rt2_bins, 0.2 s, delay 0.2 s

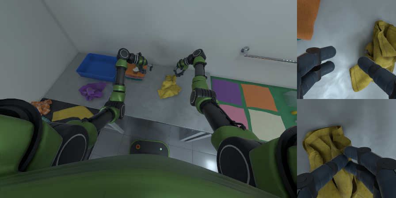R 739 -196 78, 1 12 -99, -24 -96 -12, 0, tips 0 -7 146, 12 5 148, -12 3 148. L 684 65 162, 23 -38 -89, 4 -91 40, 30, tips 0 24 145, 12 -23 146, -12 -23 147. Base. Head 5 62. Camera 100 5 784, 46 4 -88, 9 -100 0

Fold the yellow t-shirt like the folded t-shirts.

0 128 126 128 129 128 128 255 128 128 128 128 128 128 128 128 128 128 128 128 128 128 128 196 128 128 128 128 128 128 128 128 128 128 128 128 128 128
